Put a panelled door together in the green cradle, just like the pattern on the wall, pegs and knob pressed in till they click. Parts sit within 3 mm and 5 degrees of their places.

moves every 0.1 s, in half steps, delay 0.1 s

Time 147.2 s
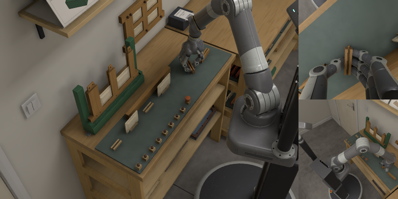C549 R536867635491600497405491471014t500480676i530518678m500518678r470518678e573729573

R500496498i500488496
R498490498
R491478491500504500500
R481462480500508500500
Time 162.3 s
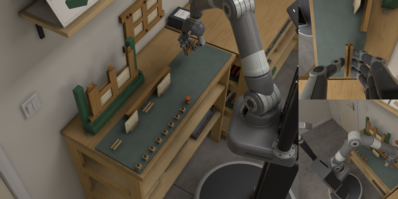C549 R532834637491599506415490551014t500480676i530517678m500517678r470517678e571717554

R424452444
R422454444
R420456442498502500500
R418456441
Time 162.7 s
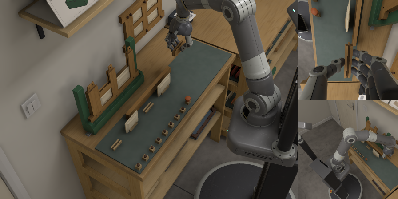C549 R515824624492600505415490552014t500480676i530517678m500517678r470517678e569713545

R418458443
R418462443500502500500
R418462443
R416462441
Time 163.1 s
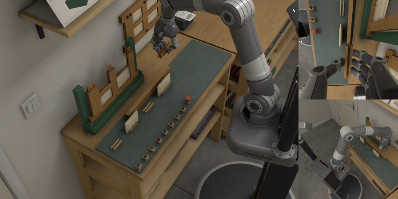C549 R497815612492600505416490553014t500480676i530517678m500517678r470517678e566713539

R416464443
R414466445498502500500
R414468445
R412472447500502500500
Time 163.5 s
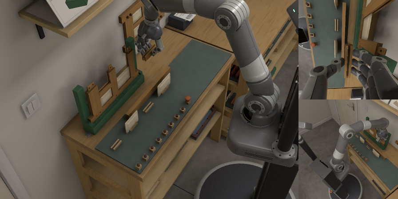C549 R481808601492600505417491554014t500480676i530517678m500517678r470517678e561714537

R409474453
R409478459
R414484473500502502500
R423492488
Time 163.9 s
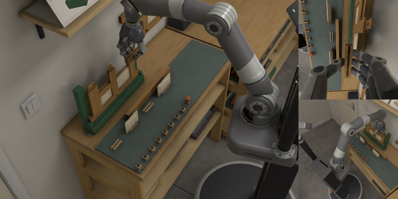C549 R459802590492600505417491555014t500480676i530517678m500517678r470517678e548720536

R440502501
R455508509
R473510510
R485512509
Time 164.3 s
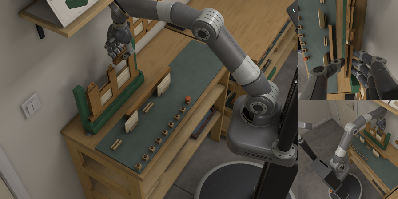C549 R448804591492600505417491556014t500480676i530517678m500517678r470517678e540727539

R494510506
R498506504
hold
hold
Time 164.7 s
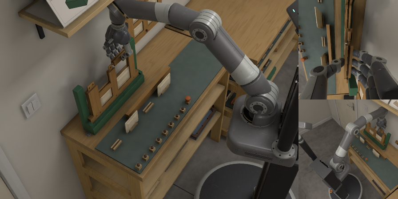C549 R447805592492600505417490556014t500480676i530517678m500517678r470517678e539728540

hold
R500502500
R498504500500498500500
R498508502
R498510502
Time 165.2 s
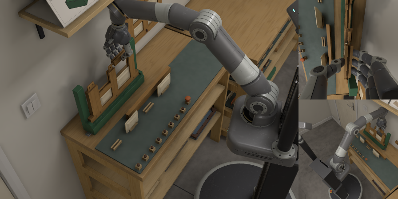C549 R447806592492600505417490555014t500480676i530517678m500517678r470517678e539728540

R500510500
R500510500
R500510500
R500510500
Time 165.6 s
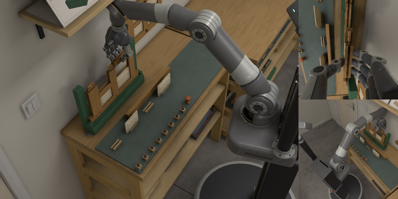C549 R447808592492600505417490555014t500480676i530517678m500517678r470517678e538729540

R500510500
R500508500
R500506500
hold
